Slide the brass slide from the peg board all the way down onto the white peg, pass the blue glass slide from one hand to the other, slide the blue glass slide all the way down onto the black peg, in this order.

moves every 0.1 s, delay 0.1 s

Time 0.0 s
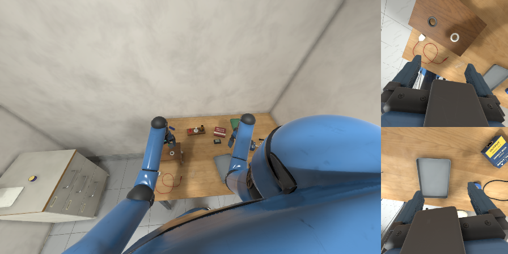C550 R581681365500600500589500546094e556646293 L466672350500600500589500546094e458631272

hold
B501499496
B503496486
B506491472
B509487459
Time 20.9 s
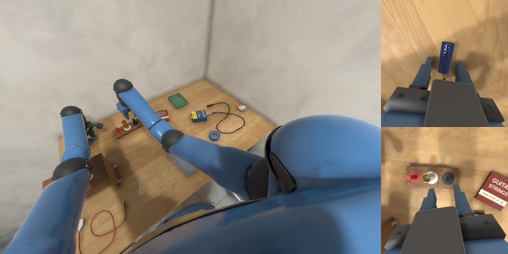C550 R415630380472594521560500580039e488604319 L353658354477597500499500600050e408600286

L500500500500500500460
L500500500500500500460
hold
L501499499500500500466
hold
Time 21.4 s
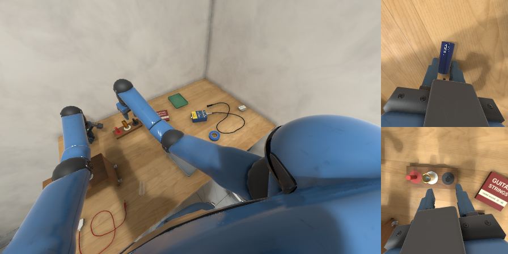C550 R415630380472594521560500580046e488604319 L353658354477597500499500600025e409601286

R500498500 L500496500
R500497500499500501500 L500489500
R499496500 L501481501501501500500
R499493500498500502500 L504477502501504498500
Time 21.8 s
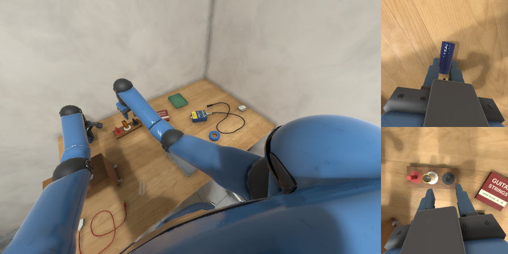C550 R415630381472594521560501580046e488603319 L353656354477597500499500600024e409601286

R498491500497500503500 L508477505502509496500
R498490501497500503500 L513481508503515494500
R498489501497500503500 L518490510504520492500
R498488501497500503500 L522498512505525490500
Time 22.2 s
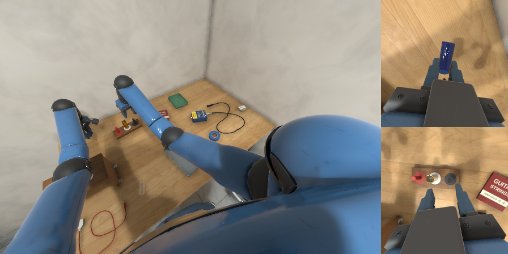C550 R414626381468593517560506580046e488601321 L358646357485599508517495598024e408601285

R497488501496500503500 L524502513506527489500
R497488501496500503500 L524502513508527490500
R497488501496500503500 L524500513510527491500
R497489500497500504500 L525498513511527492500
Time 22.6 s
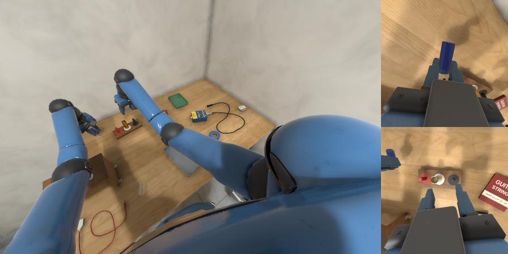C550 R413621381464593512560513579046e488597323 L367647362503598518549483586024e408602285

R497488501497500504500 L525496513512527492500
R498488501496500503500 L524494512513526493500
R497488501496500503500 L523492511515525494500
R497488501497500503500 L523490510516524494500
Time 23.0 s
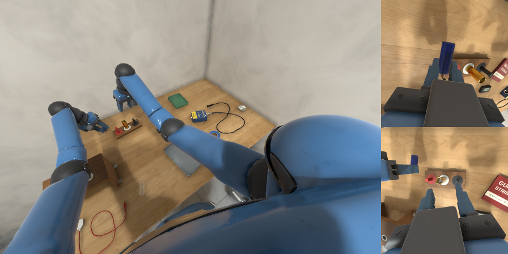C550 R412616382460591507559520578046e488594326 L377645368524592530575463555024e407602284

R497488501497501504500 L522488509518524494500
R497488501496501504500 L521486509519523495500
R497488501496500503500 L521485508520522496500
R498488501497500503500 L520483508521521497500
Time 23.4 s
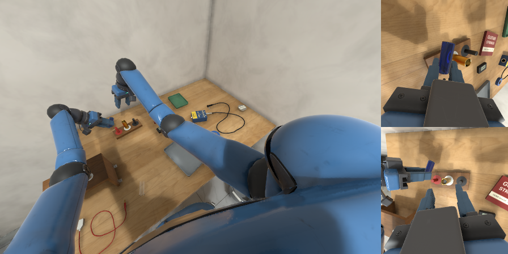C550 R410611382455589502558527576046e488590328 L387640372544580541584447513024e406603283

R498488501497500503500 L519481507523520497500
R497488500496500504500 L517479506524519498500
R497488500496500504500 L516478505525517498500
R497488501497500503500 L514477504525516498500
